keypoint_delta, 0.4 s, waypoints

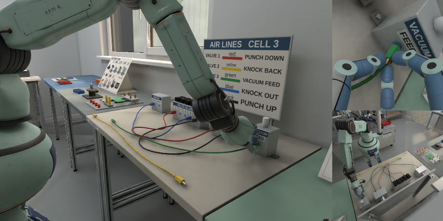R 274 299 654, 64 62 45, 75 -36 -56, 9, tips 0 -11 147, 13 8 147, -10 5 147. Base. Camera 349, 0 28 96, 100 0 0

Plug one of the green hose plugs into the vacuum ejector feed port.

R514500510507497495493503505t500512496i500500499m515493494 B500500500
